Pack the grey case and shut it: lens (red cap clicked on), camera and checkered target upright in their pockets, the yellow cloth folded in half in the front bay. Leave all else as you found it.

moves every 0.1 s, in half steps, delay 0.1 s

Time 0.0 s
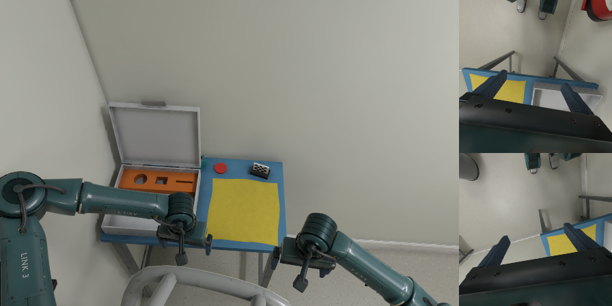C552 R551704319500600500401500513110e611675281 L478715334500600500401500512110e410632321

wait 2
R494500497498500504500
R486502494497502508500
R476504492495502513500e503500497
R468504488493504519500e504496496
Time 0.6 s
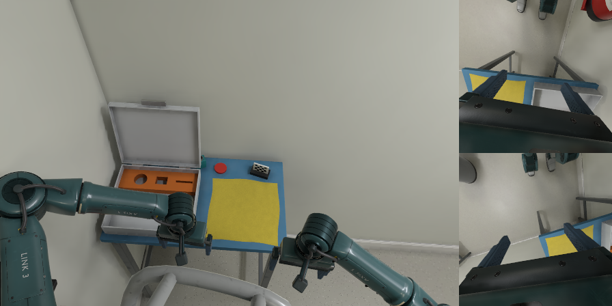C552 R549705318496600499401496514110e611675281 L478715334500600500401500512110e410632321

R460500485490506525500e507496493
R451498479487508531500e506500492
R443494476484510536500e505502490
R435486473480514540500e506502489
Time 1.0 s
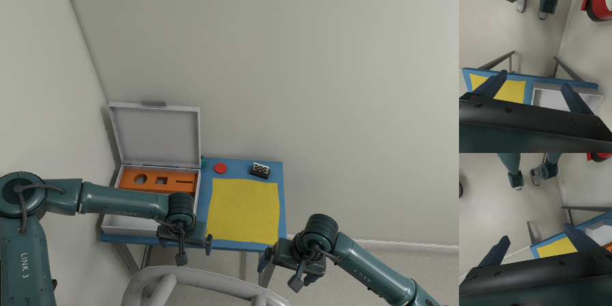C552 R540705314477597492404479520110e612675280 L478715334500600500401500512110e410632321

R429476472476518546500e508500488
R425466474472522550500e509500486
R426452478466526552500e511502485
R427438485463530555500e508502485
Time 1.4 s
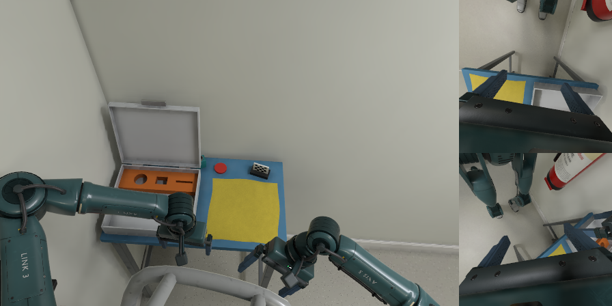C552 R523697308440578479423452542110e614675277 L478715334500600500401500512110e410632321

R431426495457536557500e511500482
R440414508450540558500e512498481
R451406526445546558500e512498481
R465402545439550558500e511500479
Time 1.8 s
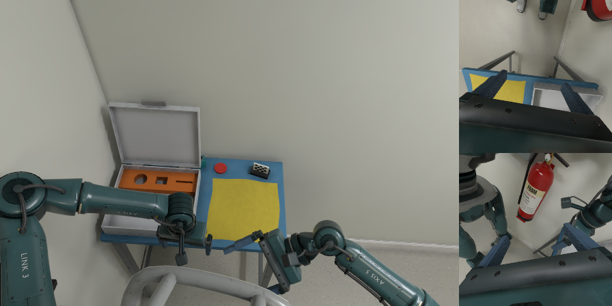C552 R511683309413544480456447572110e616675274 L478715334500600500401500512110e410632321

R484404566435554556500e511502479
R503414587429556556500e512500478
R525430605425560554500e512498478
R545452618421562553500e511500476
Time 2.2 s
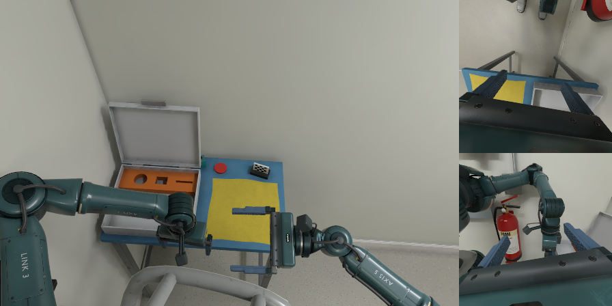C552 R509663324400501507507483598110e618675270 L478715334500600500401500512110e410632321

R565476622417562551500e510500478
R577502621413562549500e509498481
R586526613408560548500
R589546598404556549500
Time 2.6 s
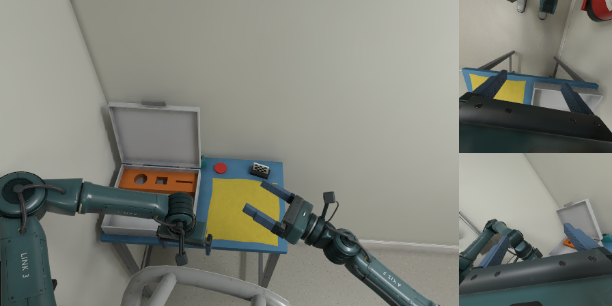C552 R525661352421488560543558569110e621673265 L478716334500600500401500512110e410632321

R587564578404554552500
R579578555405552550500e503496494
R571590533406548548500e503494497
R562598509407546544500
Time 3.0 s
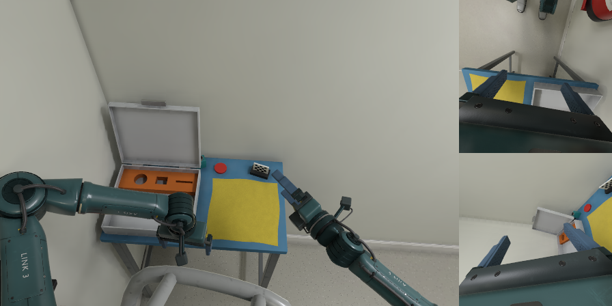C552 R540674364446511583530595507110e622672264 L478715334500600500401500512110e410632321

R555604486410546538500
R544602465415544534500
R536596451418542528500
R529586436422538522500
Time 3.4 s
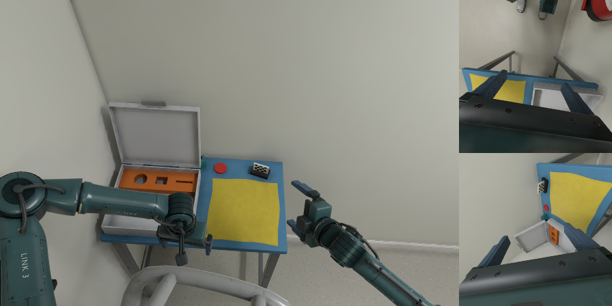C552 R551695360464552577495582443110e622671263 L478715334500600500401500512110e410632321

R523576428428534516500
R517562423434530514500
R514550423440528511500
R511538425447524507500
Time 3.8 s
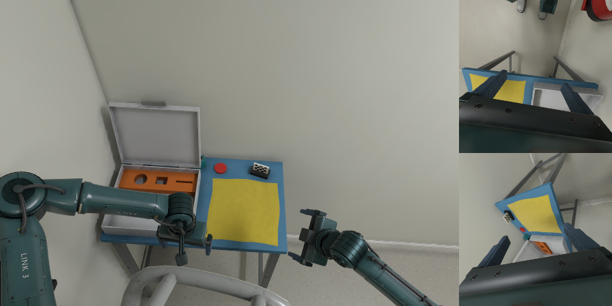C552 R555710344471581550469542415110e623670263 L478715334500600500401500512110e410632321

R508528431453518505500
R506520438459514502500
R504514448466512501500e500488506
R502510458473510500500e503492500
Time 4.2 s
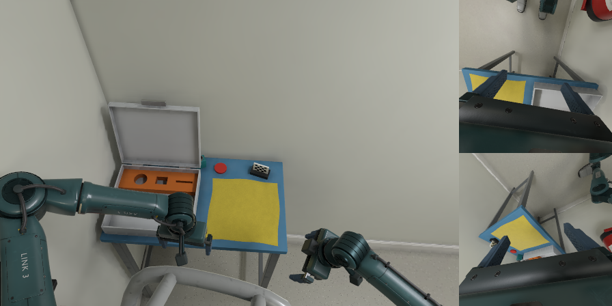C552 R557717329473594523455509411110e623669262 L478715334500600500401500512110e410632321

R503506470480506499500
R501502480487504501500
hold
hold
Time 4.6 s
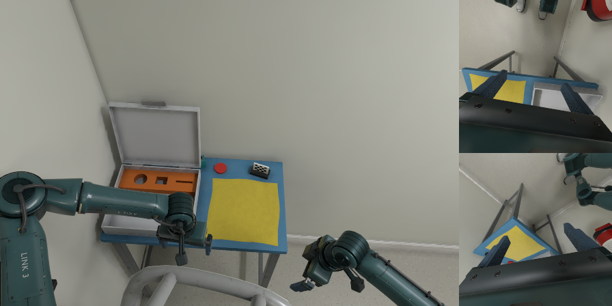C552 R557717324474595514452500413110e623668262 L478716334500600500401500512110e410632321

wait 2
B503496503
B509491508
R501502501 B515484513
B520479517
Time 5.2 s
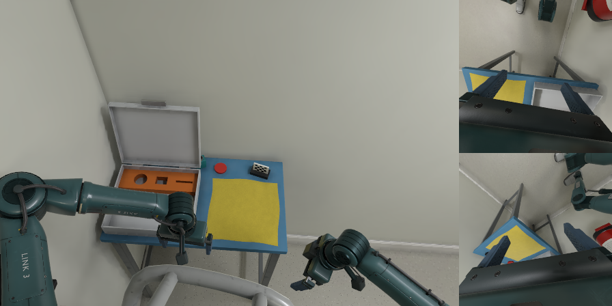C552 R558717326474595514453500412110e625668265 L478715335500600500401500511110e411632321

B524474520
B527471524
B530468527
B533466529
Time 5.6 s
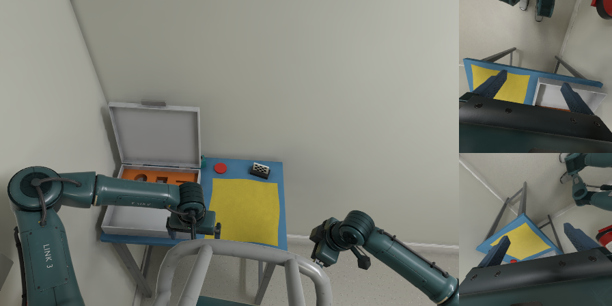C552 R564717338473595513458500409110e634668281 L484715343500600500400500506110e417632325

B535464529
B535464530
B534465529
B532467528
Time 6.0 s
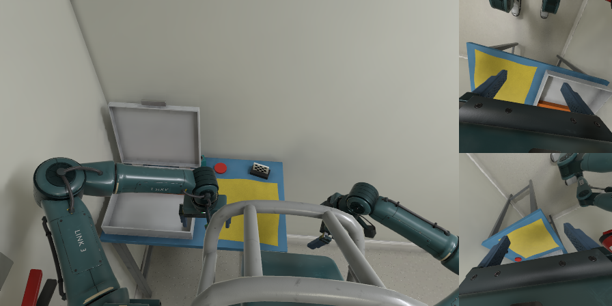C552 R572717359472595510467500406110e648668312 L492715356500600500400500496110e428632332

B529470526
B526473523
B522477519
B517482515
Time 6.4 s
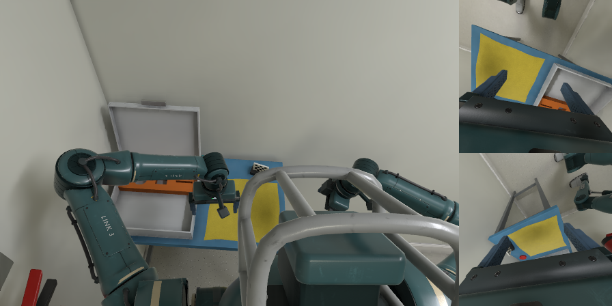C552 R576717375471595508474500403110e655668332 L496715366500600500401500489110e434632337

B511487510
B506493505
hold
hold
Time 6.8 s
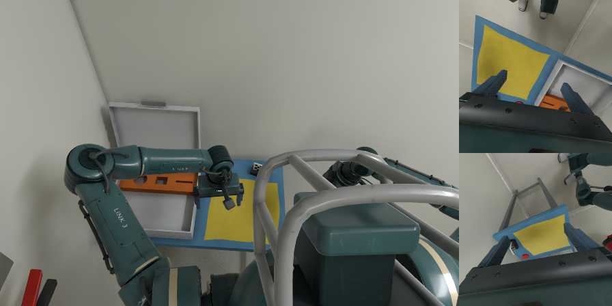C552 R577717380471595507476500403110e657668338 L498716369500600500401499486110e436632338

hold
hold
hold
hold
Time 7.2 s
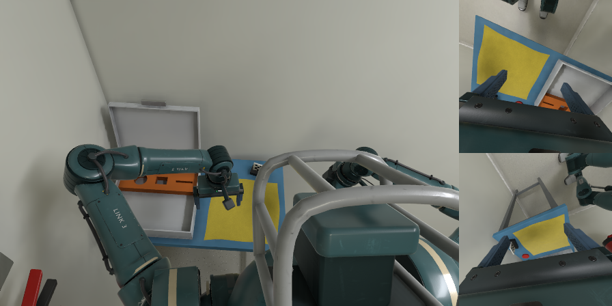C552 R577717380471595507476500403110e657668337 L498715369500600500401500486110e436632338

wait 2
R500498500e500504500 L500498500e499502499
Re500510503 Le499508496
Re500516503 Le497512494
Re500520503 Le496516493
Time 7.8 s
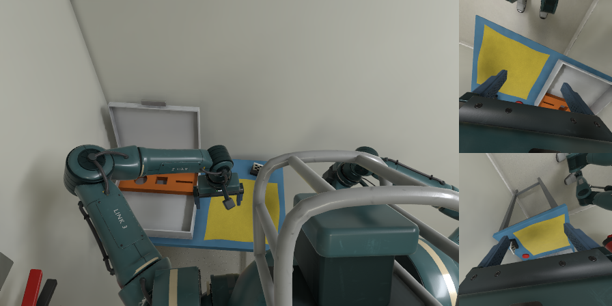C552 R577717380471595507476500403110e657669338 L498715369500600500401500486110e436632338

Re500522506 Le498516491
Re500528506 Le496520490
Re500530506 Le496522490
Re498528507 Le496522490
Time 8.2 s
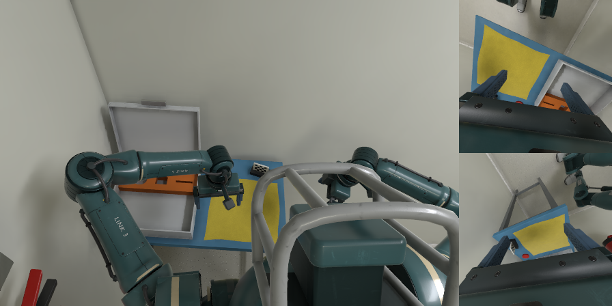C552 R577717380471595507476500403110e657676339 L498715369500600500401500486110e435637336

Re498528507 Le499524490
Re498526507 Le498522491
Re497524506 L500500500e499520493
R501502501e497520506 Le500516494
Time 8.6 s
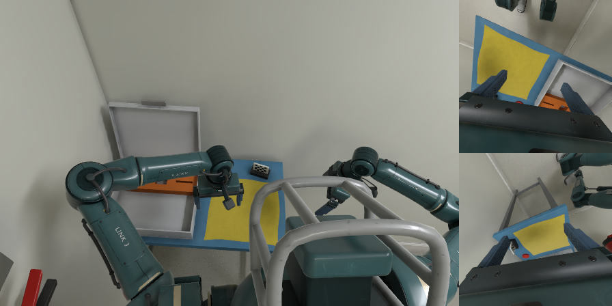C552 R577717380471595507476500403110e657681340 L498715369500600500401500486110e435642334

Re498516504 L500502500e500514494
L500502500e500510497
hold
hold
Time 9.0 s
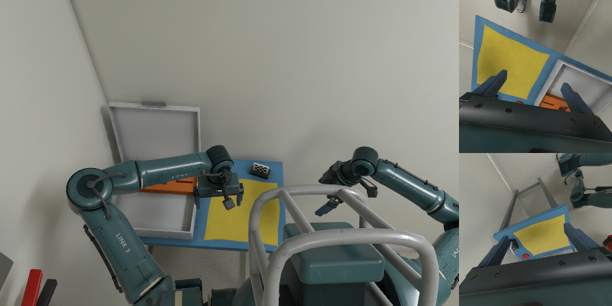C552 R577717380471595507476500403110e657683341 L498715369500600500401500486110e435644333

hold
hold
hold
L501512528504500502460
L504526561508500500460
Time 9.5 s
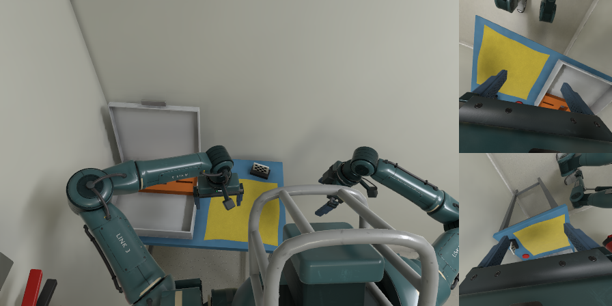C552 R577717380471595507476500403110e657683341 L498716371499600501401499486106e436644334

L506536584511500501460
L504540594511502501500
L505542598513502502500e539528537
L505542601514500501500e544526536
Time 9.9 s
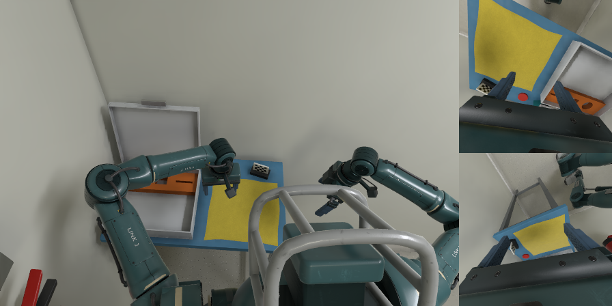C552 R577717380471595507476500403110e657683341 L499724390499600508401500487070e442650341

L503542602515500502500
L502542601515502502500
L499542600514502501500
L496540600514500501500
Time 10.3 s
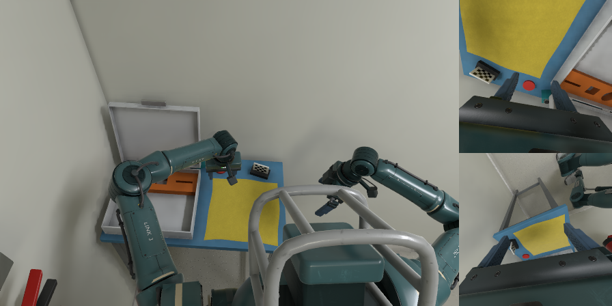C552 R577717380471595507476500403110e657683341 L500732408497599517401500487066e450655347

L496540600515500502500
L494540597515502502500
L493534582513502502500
L493526563510500499500
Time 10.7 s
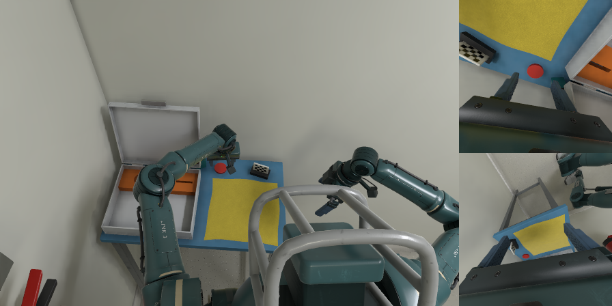C552 R577717380471595507476500403110e657683341 L498741429496597526401499488066e460666353

L497514535
L498504513503500500500
hold
hold
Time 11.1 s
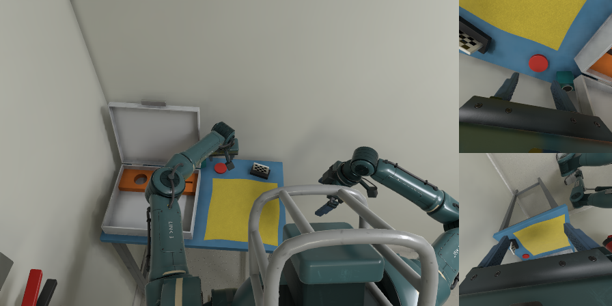C552 R577717380471595507476500403110e657683341 L498743435496596529401500488066e466671354

hold
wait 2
L499522501
L497542503
L497556500
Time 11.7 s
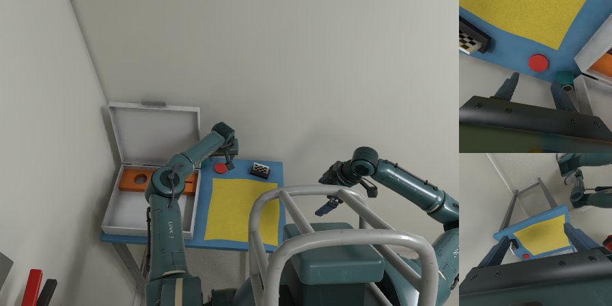C552 R577717380471595507476500403110e657683341 L497744435496596529401500488066e466672355

L497554500
L499548501
L499536501
L500520500
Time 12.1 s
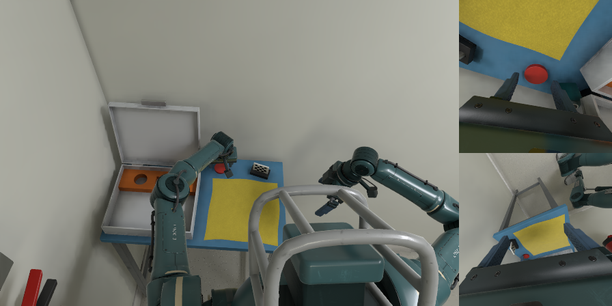C552 R577717380471595507476500403110e657683341 L497756435496596529401500488066e469679355

hold
hold
L500500500501500499460
L500500500501500499460
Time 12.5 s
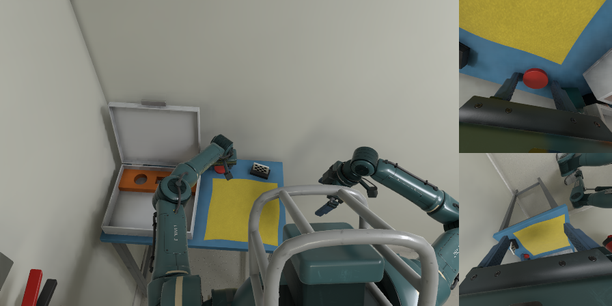C552 R577717380471595507476500403110e657683341 L497758435496596529401500488066e469681355

L500500500500500500460
L500500500500500500460
L500500500500500500490
L500500500500500500490
L500500500500500500490
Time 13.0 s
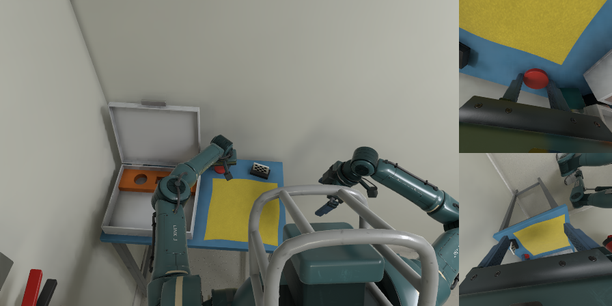C552 R577717380471595507476500403110e657683341 L497758435497595530401500488048e469681355

hold
L500500500
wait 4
L500470500
L500436497
L501408489500498500500
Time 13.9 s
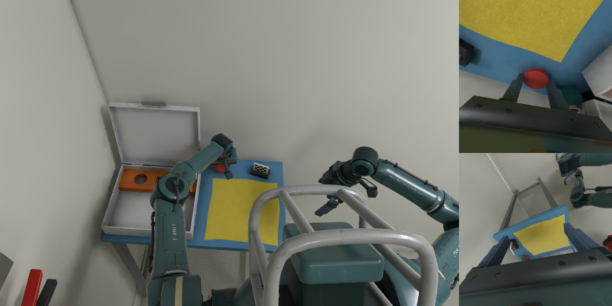C552 R577717380471595507476500403110e657683341 L497752435497595530401500488048e467676355

R494498500501500501460 L504402478e469426493
R473486509504502510460 L506402462499496501500
R448474517505506520460 L507408445499496501500
R427462523507508529460 L502414436500494500500
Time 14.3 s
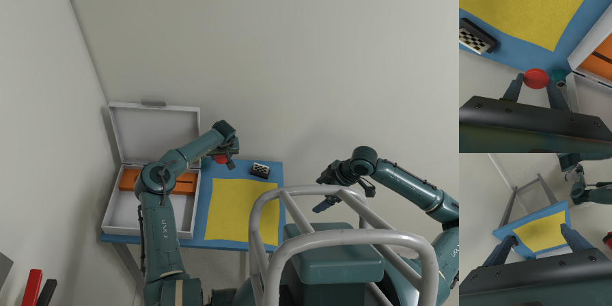C552 R574715382466594509475500403093e656684341 L498734429496595530401500486048e461664353

R412456528511510533465 L492414437500492500500
R406456534511510536500 L477412448497492500500
R405456538512510537500 L459410461497492500500
R402458543512510537500 L445414472499492501500
